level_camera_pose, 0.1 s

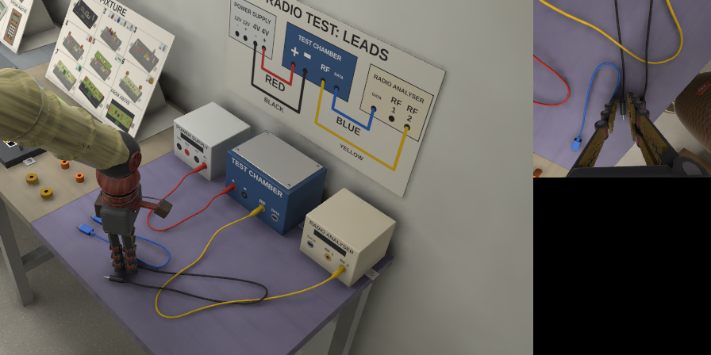R -203 896 746, 0 100 1, -11 1 -99, 21. Camera 918, 6 66 75, 100 -9 0
R449724436500600501489501401021

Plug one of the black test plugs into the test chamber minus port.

R449725436500600500489500401000
